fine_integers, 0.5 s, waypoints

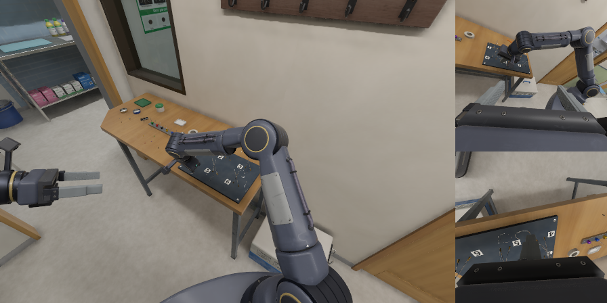R 615 2 934, 36 -9 -93, 75 63 22, 0. L 405 231 1181, 20 -87 -45, -80 -41 44, 110. Camera 52 -20 1557, 69 -19 -70, -26 -97 0
61521,233,93444,12109,24902,1046,0,40470,23061,118114,19507,-8631,7876,11000

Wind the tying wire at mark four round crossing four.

61760,-4452,93443,7899,26720,-1671,0,40465,23071,118115,19515,-8641,7885,11000
